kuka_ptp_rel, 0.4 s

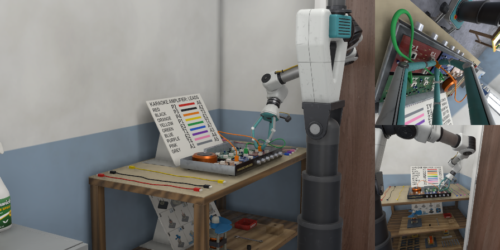R joints 52 74 -73 78 123 -72 -102, 444 -462 901, -3 60 -80, -2 80 60, 10, tips 0 -11 197, 10 4 199, -12 5 199. Torso joints 496. Base. Camera -606 1649 1345, 55 -82 -15, -83 -56 0

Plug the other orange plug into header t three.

PTP_REL {A1 0.18, A2 0.62, A3 -0.28, A4 1.72, A5 -2.11, A6 1.15, A7 1.48}
GRIP(0.0)
SET_middle({middle_x 1.0, middle_y -0.2, middle_z 0.3})
